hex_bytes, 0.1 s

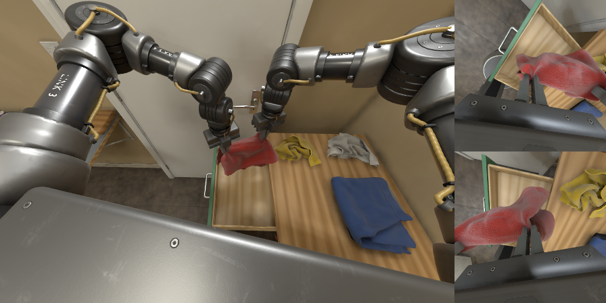R 148 480 399, 0 100 1, 93 0 38, 5. L -9 482 335, 10 99 5, 92 -11 38, 7. Base. Head 12 56. Camera 1534, 0 83 56, 100 0 0

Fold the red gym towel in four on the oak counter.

8378198547E481F846FFF8618178597F5823842EFC800800800800800
